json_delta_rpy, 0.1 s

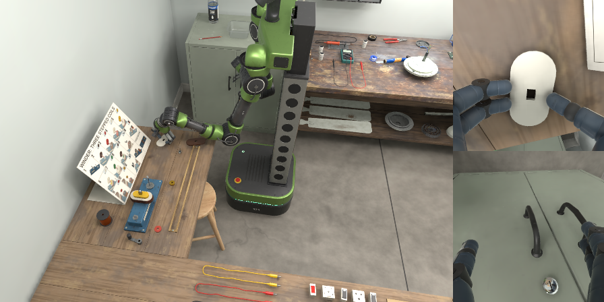R 216 -531 598, 17 -37 -91, 98 12 13, 126, tips 0 -75 146, 12 74 147, -12 74 147. L 547 313 789, 3 -1 -100, 94 -35 4, 38, tips 0 29 128, 12 -26 130, -12 -26 131. Base. Camera -21 1511 2175, 12 -64 -76, -99 -17 -1

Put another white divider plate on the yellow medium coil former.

{"left": {"position": {"x": -0.1, "y": 6.5, "z": 6.1}, "rotation": {"roll": 0.8, "pitch": -2.2, "yaw": -2.8}, "grip": 0.18}}
